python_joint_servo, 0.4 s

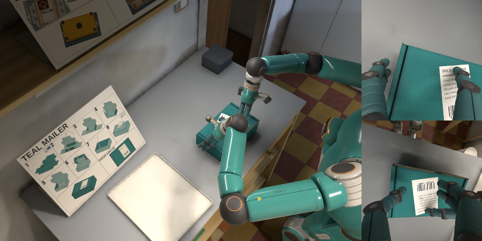R joints 89 21 -48 81 81 -100 -30, 465 77 961, -11 23 -97, -21 95 25, 62, tips 0 -40 145, 12 39 146, -12 39 146. L joints 66 65 -50 117 -124 73 -16, 539 194 912, 51 -14 -85, 10 -97 22, 126, tips 0 74 146, 12 -73 147, -12 -73 147. Torso joints 457. Base. Camera 137 852 2008, 40 -46 -80, -76 -64 -1
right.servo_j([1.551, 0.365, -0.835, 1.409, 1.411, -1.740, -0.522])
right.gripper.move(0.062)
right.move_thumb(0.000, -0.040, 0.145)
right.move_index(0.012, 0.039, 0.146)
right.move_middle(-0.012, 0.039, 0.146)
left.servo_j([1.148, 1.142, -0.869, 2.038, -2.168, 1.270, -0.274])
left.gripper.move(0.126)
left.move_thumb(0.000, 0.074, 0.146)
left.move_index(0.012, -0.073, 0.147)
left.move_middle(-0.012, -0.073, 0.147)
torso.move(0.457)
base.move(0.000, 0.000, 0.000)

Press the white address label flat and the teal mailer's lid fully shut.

right.servo_j([1.607, 0.314, -0.915, 1.367, 1.373, -1.767, -0.749])
right.gripper.move(0.064)
left.servo_j([1.154, 1.135, -0.880, 2.030, -2.175, 1.287, -0.275])
left.gripper.move(0.115)
left.move_thumb(0.000, 0.067, 0.148)
left.move_index(0.012, -0.073, 0.146)
